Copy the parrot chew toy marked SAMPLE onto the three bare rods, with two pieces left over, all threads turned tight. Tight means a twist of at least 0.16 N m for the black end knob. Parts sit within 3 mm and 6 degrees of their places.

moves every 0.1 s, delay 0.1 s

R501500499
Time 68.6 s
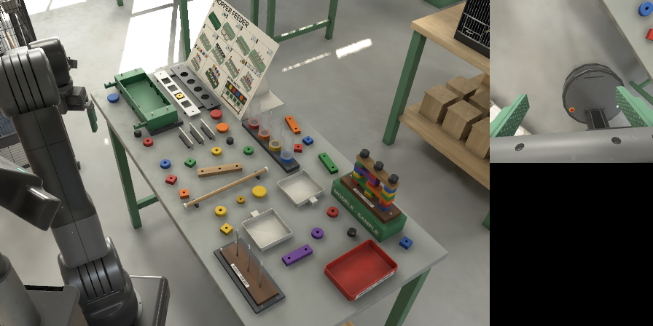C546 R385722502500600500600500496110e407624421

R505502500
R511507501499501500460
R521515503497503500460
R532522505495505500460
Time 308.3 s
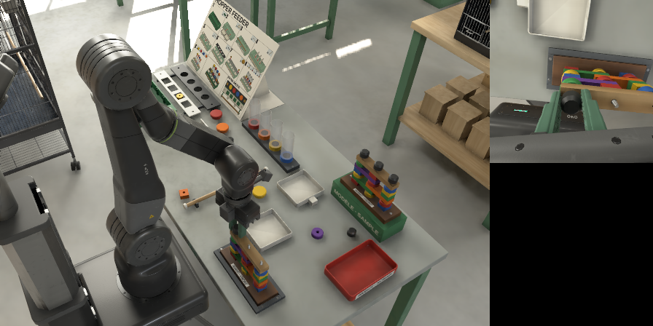C546 R497753440500600500553500415024e445620424

R499500501501552501500
R499500501501552501500
R499500501501553500500
R499500501501553500500
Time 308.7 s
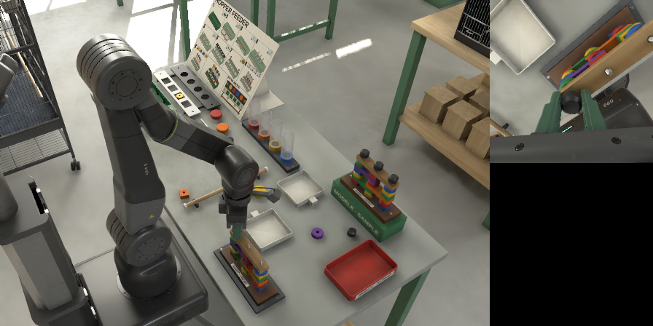C546 R497753440500600499475500403024e445620424

R499500501501553501500
R499500502501553500500
R499500502500551500500
R500500502501544500500
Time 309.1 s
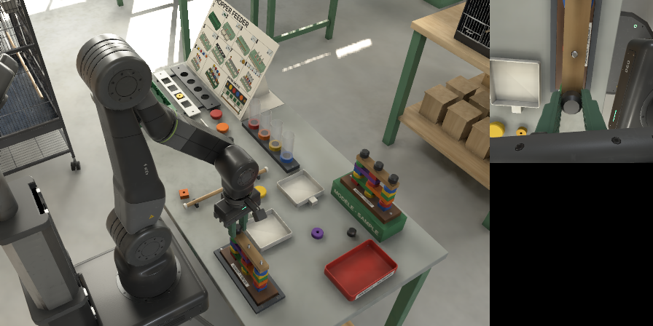C546 R497753440500600499418500443024e445620424

R500500501501536500500
R500500501501530500500
R500500501501527500500
R500500502501524500500
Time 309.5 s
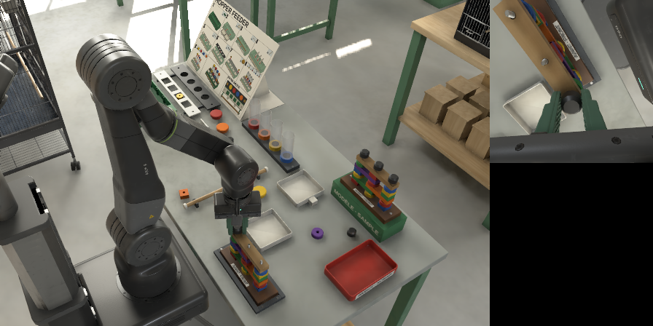C546 R497753440500600500400500502024e445620424

R500500502500522500500
R500500502500519500500
R500500501501517500500
R500500501501514500500
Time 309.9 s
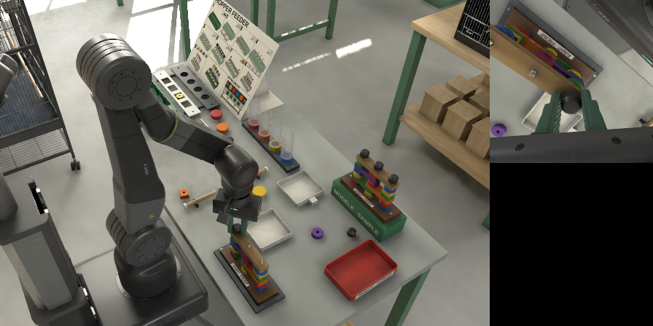C546 R497753440500600499405500532024e445620424

R500500501500511500500
R500500501500507500500
hold
hold
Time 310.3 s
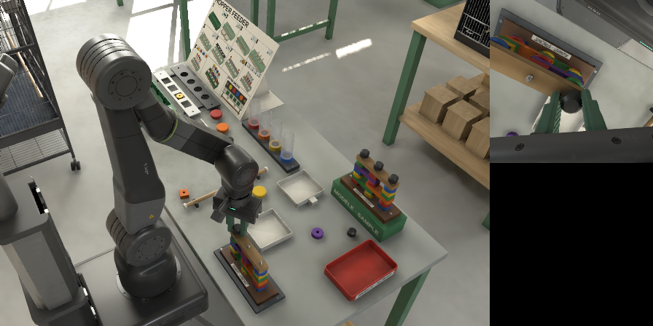C546 R497753440500600500410500543024e445620424

hold
R500500501500502500514
hold
hold
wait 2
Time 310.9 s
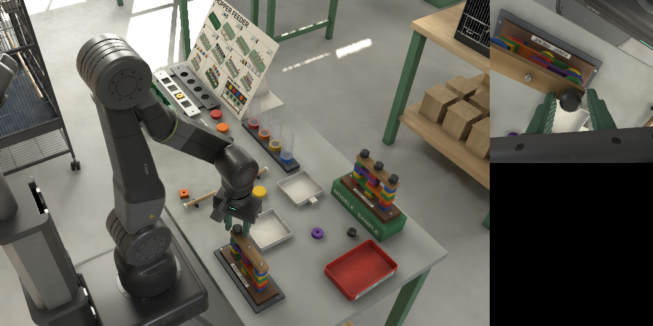C546 R497753440500600500410500544038e445620425

hold
hold
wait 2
R499491500
R501482500500498500500
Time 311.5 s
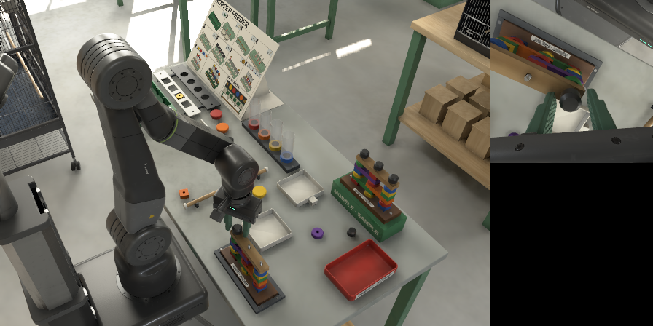C546 R497753440500600500410500544038e445620425

R507480501501490500500
R515484504500481500504
R528495508500473500500
R538507510500468500500
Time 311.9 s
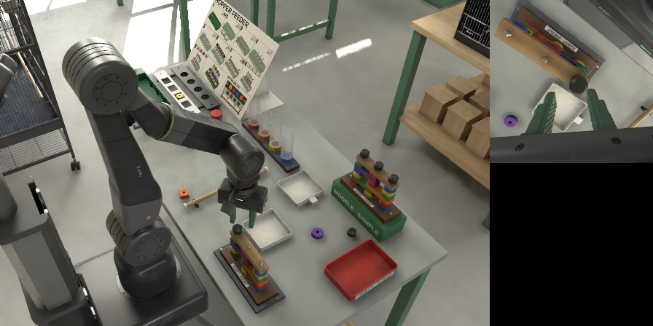C546 R504745442500600500402500519038e443620423

R542512511500466500500
R542511512500466500500
R542511512500466500500
R542511511500466499500
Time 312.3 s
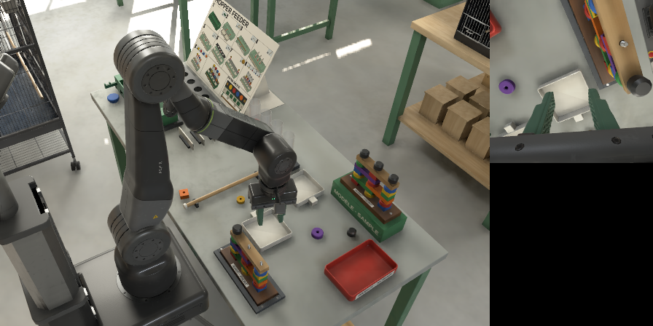C546 R520750446499600500404499474042e458622431

R541511511500465499500
R541510511500465499500
R541510511500466499500
R541511511501466500500
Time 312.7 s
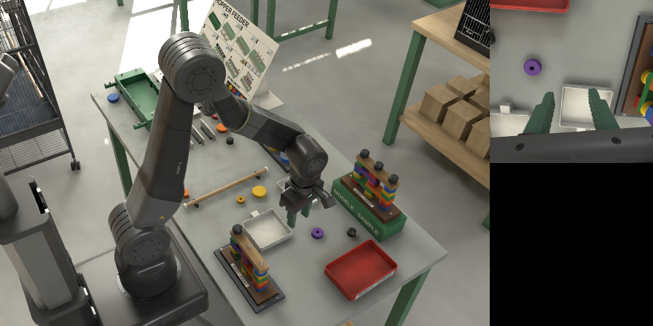C546 R539755451500600500430500428042e476627439

R541511511501466500500
R541511511500466499500
R540510511500465499500
R540510510500465499500
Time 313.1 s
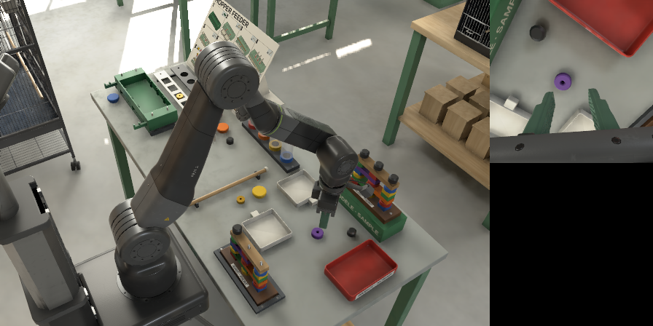C546 R560761457499600500483500401042e495638445

R540511510500466499500
R537513510500467500500
R528517508500468500500
R518521505501471499500
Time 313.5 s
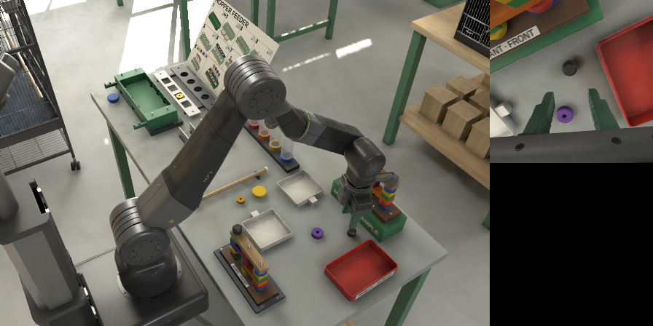C546 R575766460499600500528500404042e505645449

R508518502501480499500
R502512501500488499500
R500505500
R499501500
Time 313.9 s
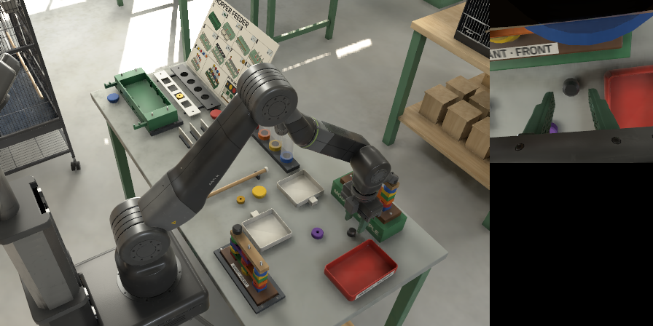C546 R579773461500600500553500415042e511652451

R499499500500500500500
hold
R499500500
R498506500
R498512500500501500500
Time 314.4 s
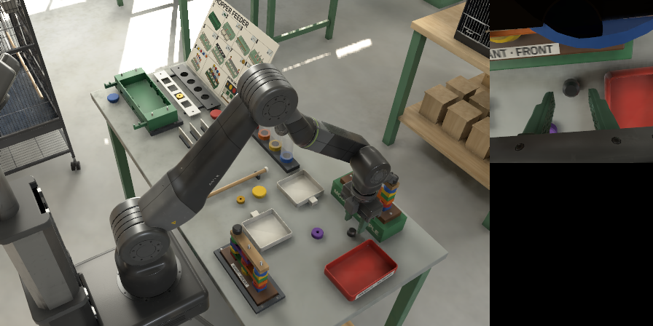C546 R579774461500600500553500415042e512652451

R498516500
R498518500
R498515500
R499510500
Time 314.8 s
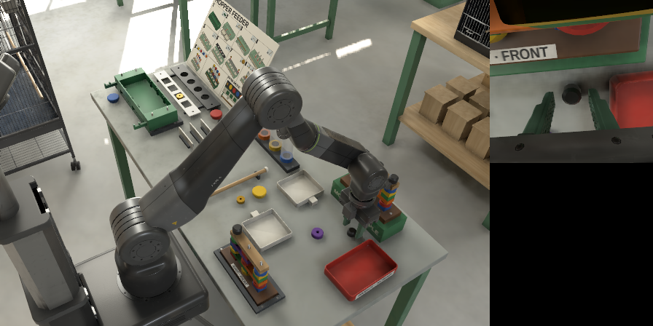C546 R578780461499600500552500415042e514655452

R499505500
hold
hold
R499499499500500500460
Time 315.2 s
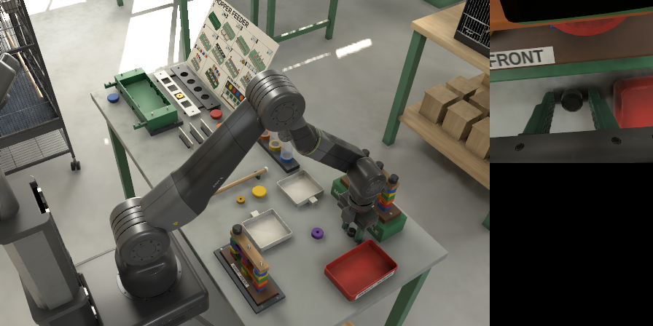C546 R578783461500600500552500415042e516657453

R499500499500500500460
R499500500500500499460
R499499500
R500498500500500500460
R500499500
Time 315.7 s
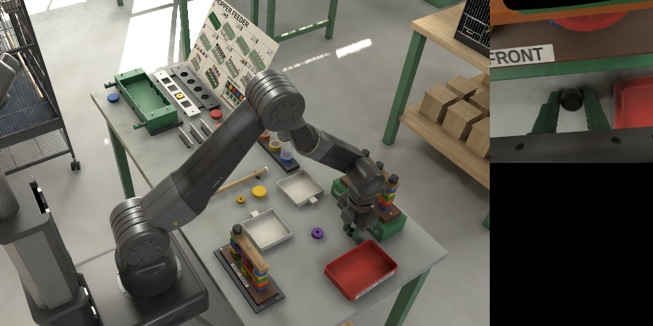C546 R578783461500600500552500415024e515657453

hold
hold
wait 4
R498499499
hold
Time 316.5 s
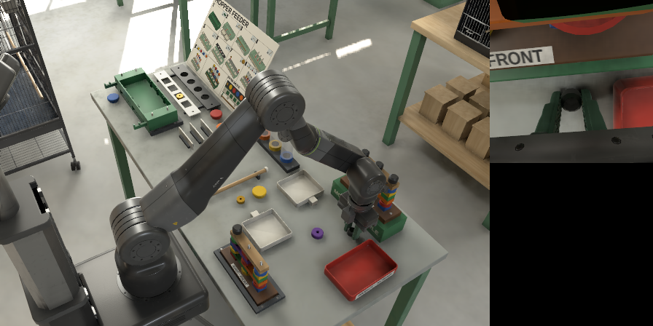C546 R578783461500600500552500415024e515657453

hold
hold
R498491500500496500500
R495482499500491500500
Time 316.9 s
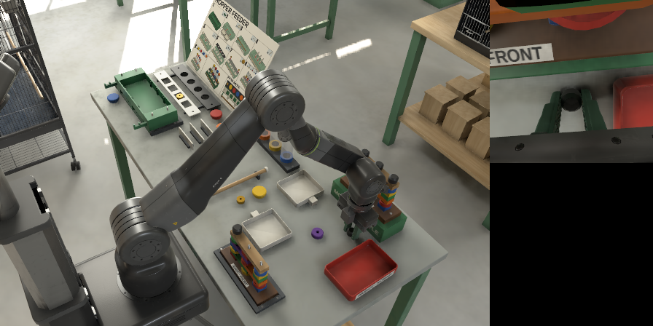C546 R578783461500600500553500415024e515657453

R487477495500485500500
R478476491500481500500
R469479488500479500500
R463483486500479500500
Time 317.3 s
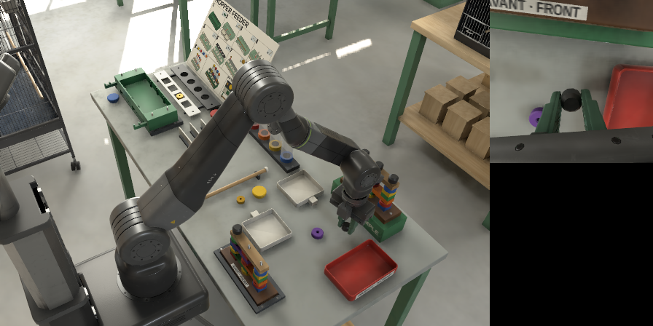C546 R569772458500600500575500434024e506646449

R460485485500479500500
R460485485500479500500
R460485485500479500500
R461485485500479500500
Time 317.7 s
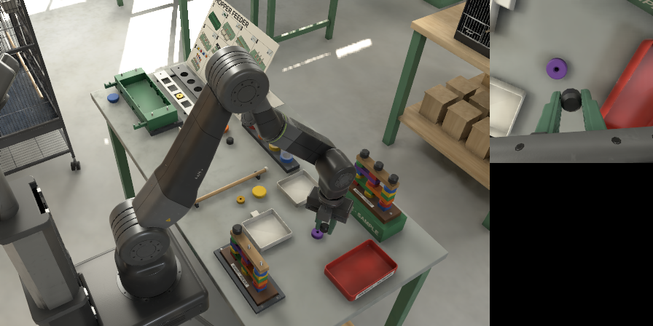C546 R552766451501600501592500461024e492636444

R460485485500479501500
R460485485500479501500
R461485485499479500500
R461485485499479500500
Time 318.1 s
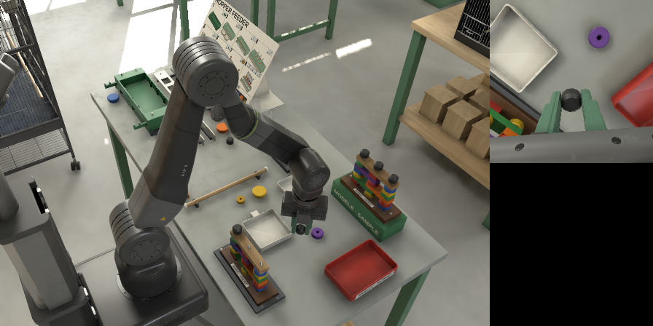C546 R534759445500600500600500493024e478628438

R460485485500479500500
R460485485500479500500
R461486485500479501500
R461486485500479501500
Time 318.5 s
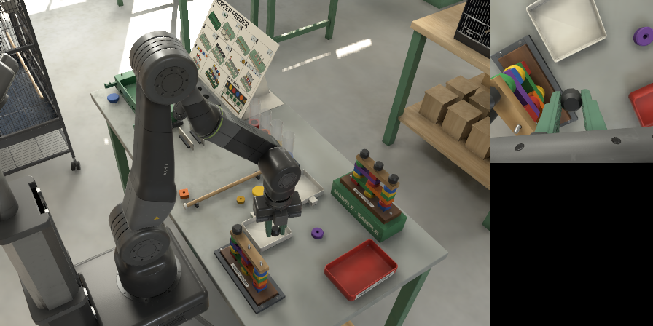C546 R517753438500600501597500526024e460622430

R463486486500480500500
R467488487500482500500
R476492491500487501500
R486495495500493501500
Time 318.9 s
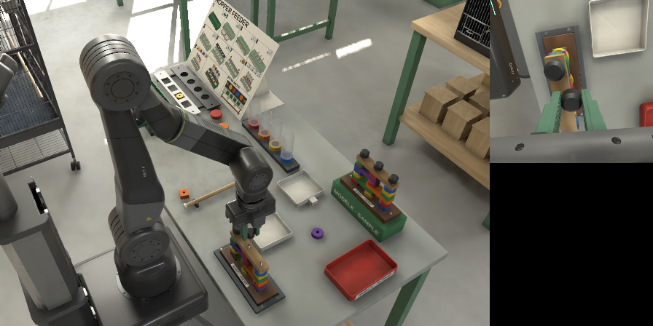C546 R503748433500600501586499550024e443620423

R494497498499497500500
hold
R500500500500500500500
hold
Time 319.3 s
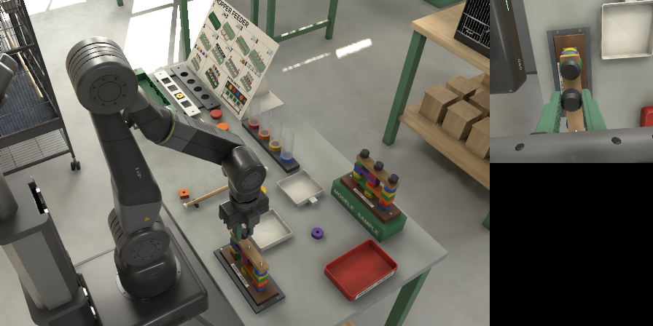C546 R501747433500600500585500553024e440620421

hold
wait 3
R501500501
hold
hold
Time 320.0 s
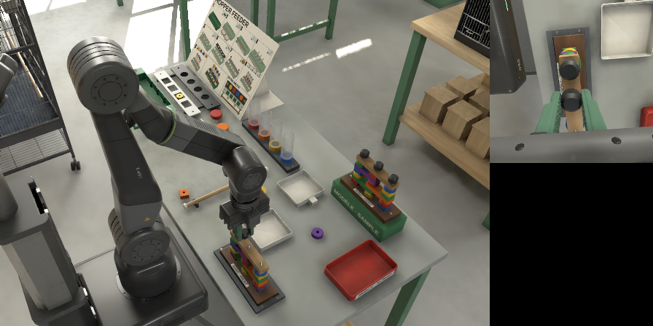C546 R501747433500600500585500553024e441620422

hold
R503501495
R506502490
R507503488
R507504490
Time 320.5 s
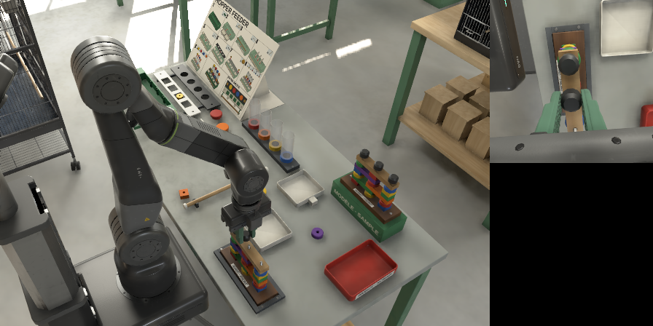C546 R503748430500600501585500553024e443620423

R504505494
R502506498
R500506500
R499505501
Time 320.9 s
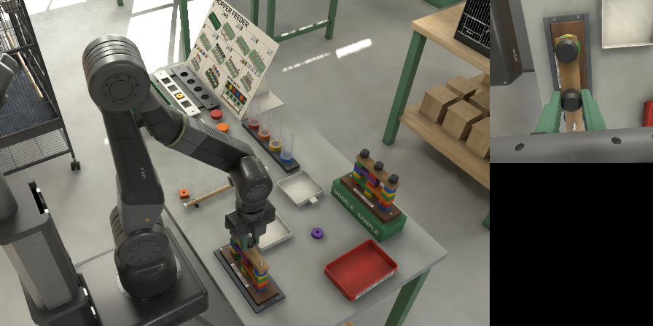C546 R505750428500600500585500553024e446620424

hold
hold
R500500500
hold
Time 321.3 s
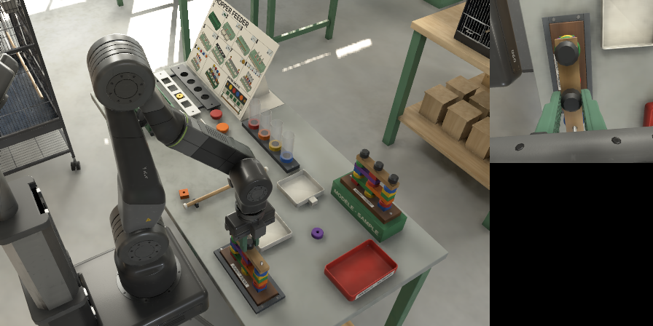C546 R505751428500600500585500553024e447620424

R500500500500503500500
R500500500500522500500
R500500500500543500500
R499500500500551501500
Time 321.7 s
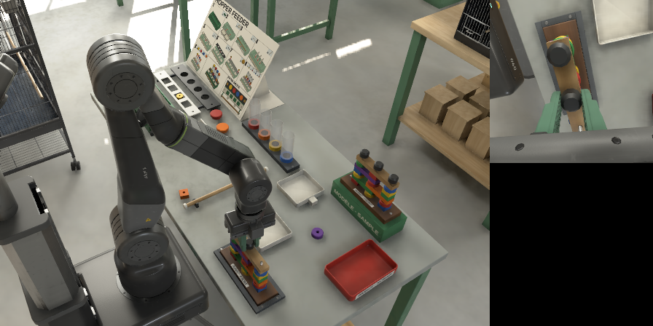C546 R505751428500600500595500531024e447620424

R499500500500553501500
R499500500500553501500
R499500500501553501500
R499500500501553501500
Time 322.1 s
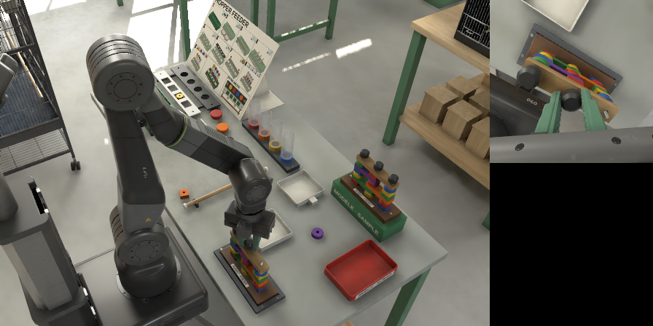C546 R504752428501600500583499444024e447620424

R499500501501553502500
R499500501501553502500
R499500501501553502500
R499500501501553501500
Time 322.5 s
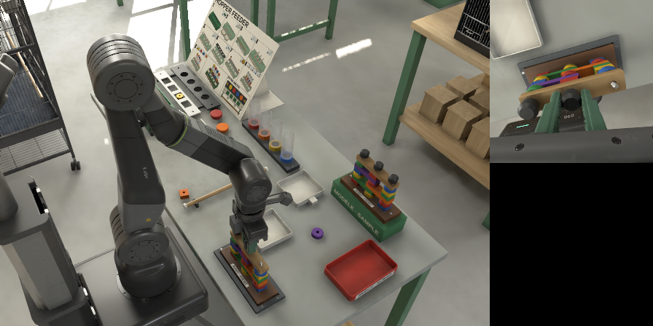C546 R504752428500600500517500401024e448620424

R500500501501553501500
R500500501501553501500
R500500501501553500500
R500500501500553500500
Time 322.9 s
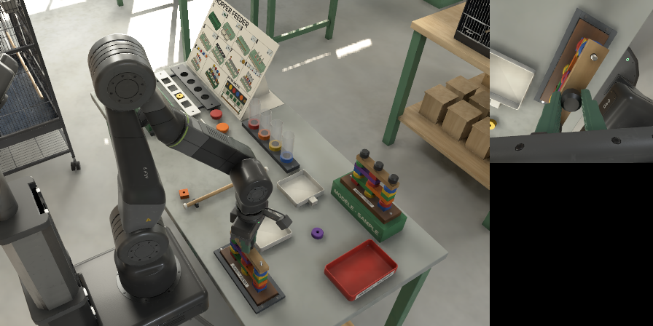C546 R504752428499600501448500415024e448620424

R500500501500553500500
R501500501500553500500
R501500501500553501500
R500500501500553501500
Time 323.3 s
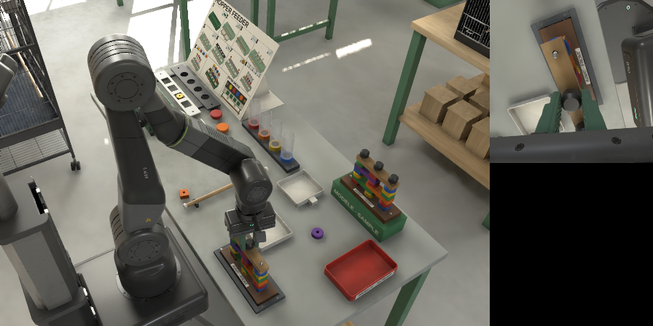C546 R504752428499600501402500479024e448620424

R500501500500553500500
R500501500500553500500
R500501500500551501500
R500501500500541501500
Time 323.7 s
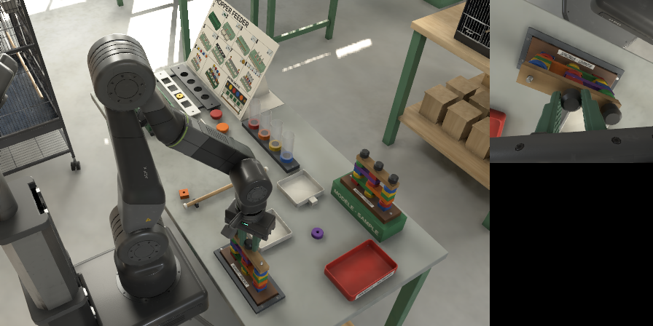C546 R505752428500600501418500557024e448620424

R500501500500530500511
R500501500500516500500
hold
hold
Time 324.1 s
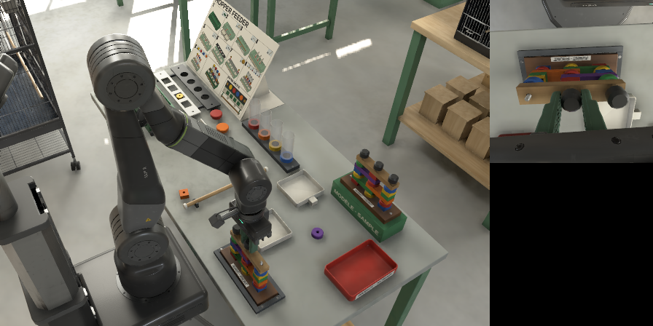C546 R505752428500600500444500583035e448620424

R500500500500496501500
R499499500500477500500
R499499500500456500500
R499500500500447500500
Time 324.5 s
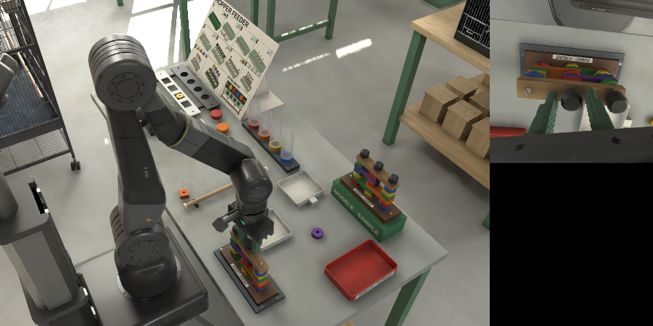C546 R505752428500600500425500567035e448620424

R500500500500446500500
R500500500500446500500
R500500500500446500500
R500500500500446500500
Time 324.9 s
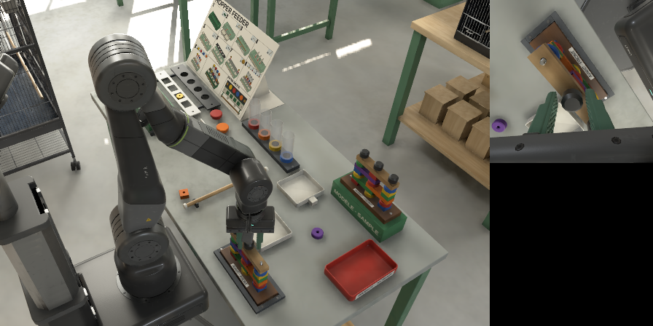C546 R505752428500600500402500480035e448620424

R499500500500445500500
R499500500501445500500
R500500500501446500500
R500500500500446500500
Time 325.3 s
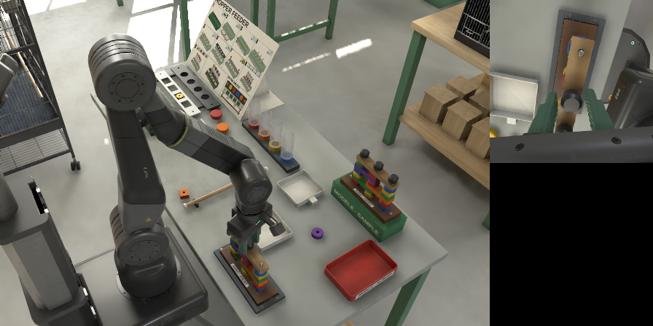C546 R504752428500600501441500419035e448620424

R500500500500445499500
R500499500500445499500
R500499500500446500500
R500500500500446500500
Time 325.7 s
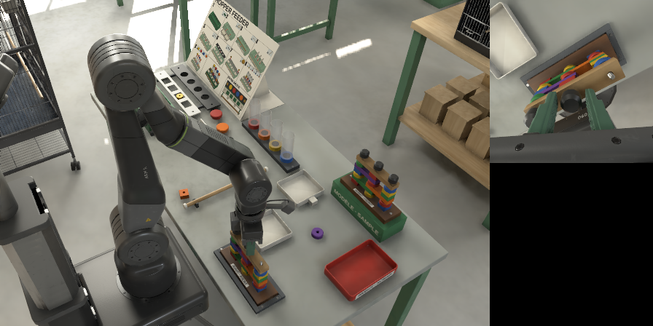C546 R505752428500600501521501402035e448620424

R500500500500446500500
R499500500500446500500
R500500500500445499500
R500500500500445499500
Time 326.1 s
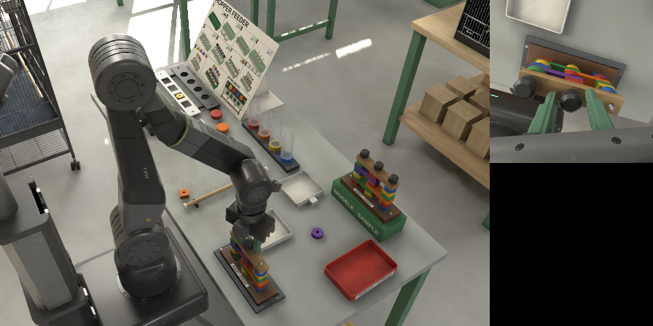C546 R505752428500600501591500459035e448620424

R500500500500446500500
R500500501500446500500
R500500501500446499500
R499500500500445499500
